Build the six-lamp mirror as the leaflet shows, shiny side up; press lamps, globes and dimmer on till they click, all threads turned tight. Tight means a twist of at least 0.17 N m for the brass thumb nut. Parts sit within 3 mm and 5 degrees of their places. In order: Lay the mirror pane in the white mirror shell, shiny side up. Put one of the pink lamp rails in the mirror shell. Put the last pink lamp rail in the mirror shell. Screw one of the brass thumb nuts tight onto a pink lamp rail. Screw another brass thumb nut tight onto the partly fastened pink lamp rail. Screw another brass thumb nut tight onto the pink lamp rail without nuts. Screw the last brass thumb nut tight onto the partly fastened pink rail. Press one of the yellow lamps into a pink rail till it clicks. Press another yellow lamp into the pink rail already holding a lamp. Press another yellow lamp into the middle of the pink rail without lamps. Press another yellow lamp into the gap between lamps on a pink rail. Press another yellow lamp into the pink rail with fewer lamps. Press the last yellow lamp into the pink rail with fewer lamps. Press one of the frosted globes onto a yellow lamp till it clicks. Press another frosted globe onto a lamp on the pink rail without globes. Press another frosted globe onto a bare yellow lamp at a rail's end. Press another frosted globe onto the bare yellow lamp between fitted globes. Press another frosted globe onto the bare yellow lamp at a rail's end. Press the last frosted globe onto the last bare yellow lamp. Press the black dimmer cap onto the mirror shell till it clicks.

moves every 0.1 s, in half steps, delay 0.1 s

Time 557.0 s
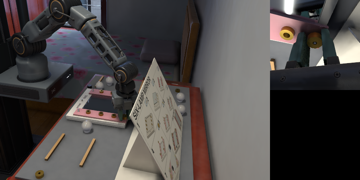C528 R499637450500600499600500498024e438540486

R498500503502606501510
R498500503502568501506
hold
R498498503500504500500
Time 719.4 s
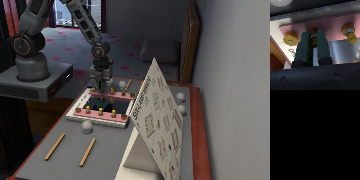C528 R469634503500600499598499483011e419517512

R500504500
R500498500
R500494500
hold
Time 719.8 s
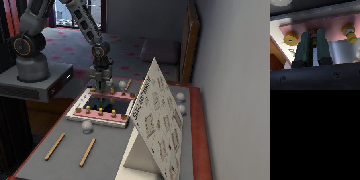C528 R469634503500600500598500483011e418517512

R500492500
hold
hold
R500496500500500500510
R500500500500500500509
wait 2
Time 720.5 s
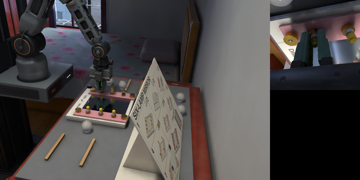C528 R469634503500600500598500483020e418517512

hold
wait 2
R500484500
R505470503500500500505
R532466517
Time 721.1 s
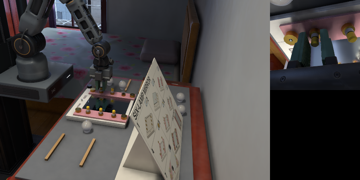C528 R469631503500600500598500483020e416516512

R564476537
R589488550
R599496556
R604500557
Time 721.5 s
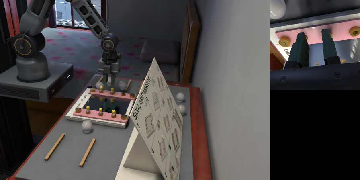C528 R486627513500600500598500483025e424520516

R607500559
R604502560
R604502560
R607502559
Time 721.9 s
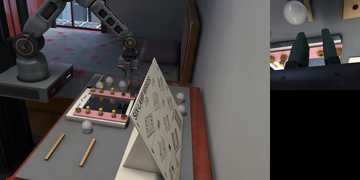C528 R505627524500600500598500483025e438531521

R607502559
R604506560
R599508556
R577514543
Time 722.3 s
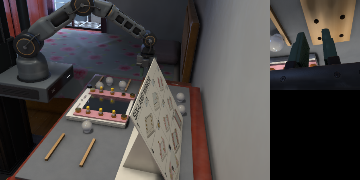C528 R527627536500600500598500483025e451549527

R551520527
R529518513
R518514509
R509506505
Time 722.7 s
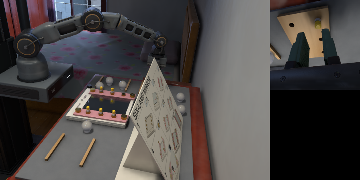C528 R538631542500600500598500483025e457561530

R503502502
hold
hold
R501514498
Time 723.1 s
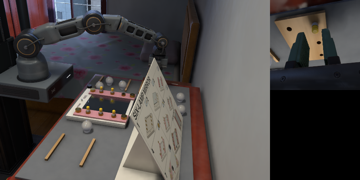C528 R538631542500600500598500483025e457561530

R501528498
R501534498
R500530500
R500524500
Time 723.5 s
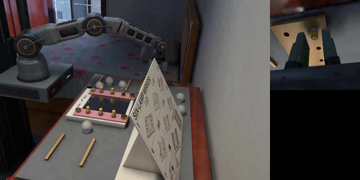C528 R538637542500600500598500483025e458565530

R500516500500500500481
R500508500
hold
hold
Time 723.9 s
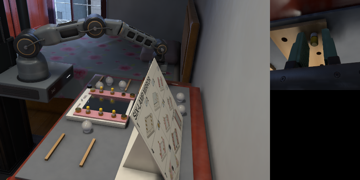C528 R538640542500600500598500483014e458566530

hold
hold
hold
hold
R500478500
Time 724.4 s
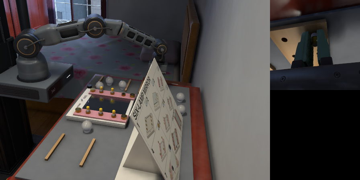C528 R538639542500600500598500483011e458566530

R494460494
R469460467
R438472436
R420474416
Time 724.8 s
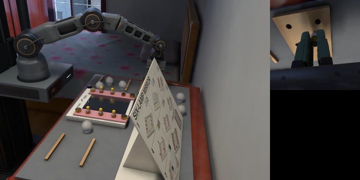C528 R530632533501600500598499483011e453552526

R412474410
R411476408
R410476407
R410476407
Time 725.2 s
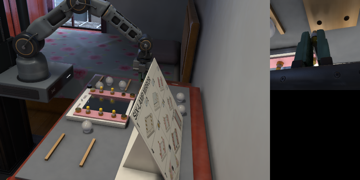C528 R511627514501600500598499483011e441534517

R414478412
R430486426
R449494445
R469500467
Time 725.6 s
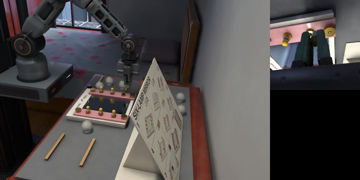C528 R498624500501600500598500483011e431525511

R483500482
hold
R499500497
hold
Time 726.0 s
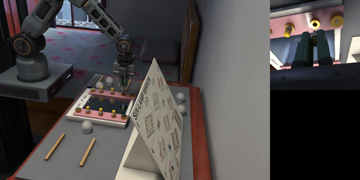C528 R496625498500600500598500483011e430524510

hold
R500516500
R498532499
R498532499
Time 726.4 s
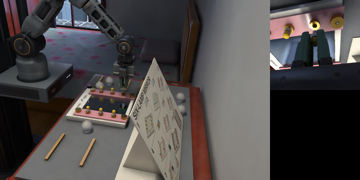C528 R496628498500600500598500483011e431525510

R500520500
R500514500
R500512500
hold
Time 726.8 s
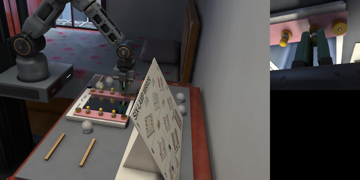C528 R496632498500600500598500483011e433527509

R500502500
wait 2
R500510500
R500522500
R500528500
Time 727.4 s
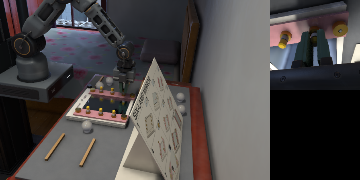C528 R496633498500600500598500483011e434528509

R500530500
R500532500
R500528500
R500516500
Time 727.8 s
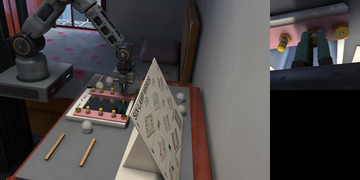C528 R496634498501600500598499483011e434528509

R500506500
R500500500
R500496500
R500494500
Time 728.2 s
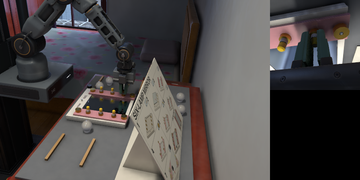C528 R496634498500600500598500483011e434528509

hold
hold
R500496500500500500510
R500500500500500500509
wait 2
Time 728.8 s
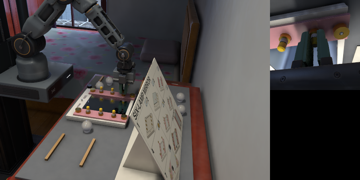C528 R496634498500600500598500483021e434527509

hold
hold
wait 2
R500484500
R503468499502494501527
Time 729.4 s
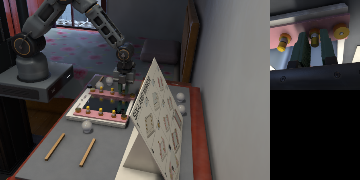C528 R496633498500600500598500483020e434527509

R513470498512462500500
R524482499521426501500
R532492498526408504500
R533496497526406507500
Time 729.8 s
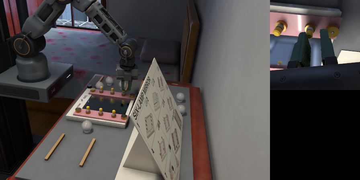C528 R500628498496599511596501527027e435529507

R531498496525406513500
R529498495523406516500
R528498493519406519500
R529498492515406521500
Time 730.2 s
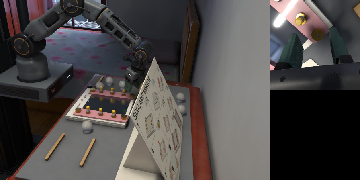C528 R507627496471594516549500587047e446541504

R530500490511404523500
R529500487506406525500
R531500484500406526500
R532498482496406526500
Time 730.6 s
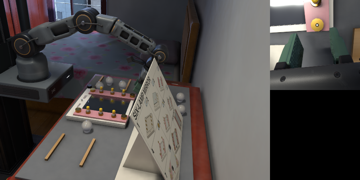C528 R514626493450586491482500598047e456560508

R534500483491406525500
R537498483488404523500
R539498482485404521500
R542496481480404518500
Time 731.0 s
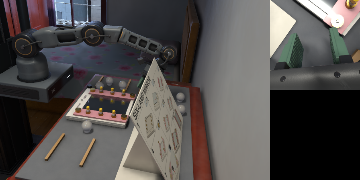C528 R520626490454577455430500571047e460571516

R545496483475404513500
R549496485476404509500
R550496488475404506500
R551494489474404500500
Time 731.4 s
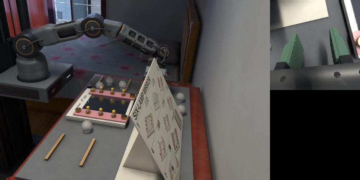C528 R530625487492563423401500510047e457560522

R556494492475404494500
R564498495479410492500
R584510493489442495500
R600522486497476498500
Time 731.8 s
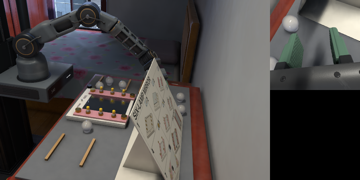C528 R544625485539550423411500455047e454554521

R583532488
R546536493
R523530498
R515524498
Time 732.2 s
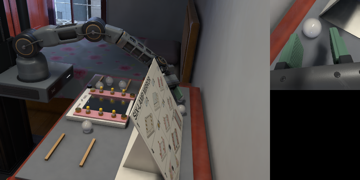C528 R557632483541550424412500453047e460570520

R508512498
hold
hold
R510508487
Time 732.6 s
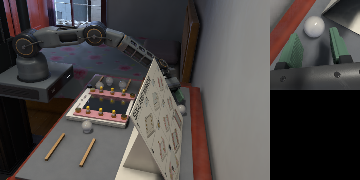C528 R557633482541550424412500452047e461572519

R518518474
R523526463
R521524461
R514518469
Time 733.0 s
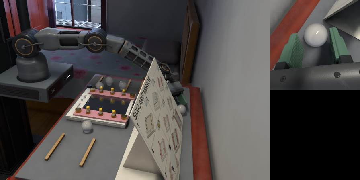C528 R562638476541550424412500452047e462583516

R509512482500500500484
hold
hold
hold
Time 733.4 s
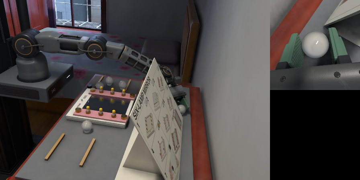C528 R563639473541550424412500453040e462587515

hold
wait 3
R478484505
R455466512500502500500
R429462513
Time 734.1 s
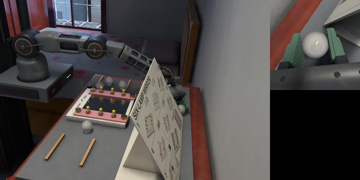C528 R560637474541549424412500452040e461575516

R410476508
R396482504
R384482501499504502500
R372482498499510502500
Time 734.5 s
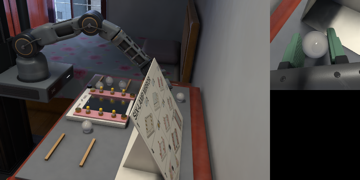C528 R541632476541549423412501453040e453551516

R366482493502520501500
R364482489502538501500
R362484483499564502500
R366484481497586501500
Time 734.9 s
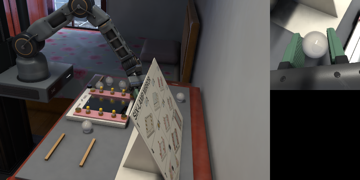C528 R512628474525550417404501471040e445538517

R379486482499602502500
R398490486499612502500
R415492492499616502500
R429494496499616502500
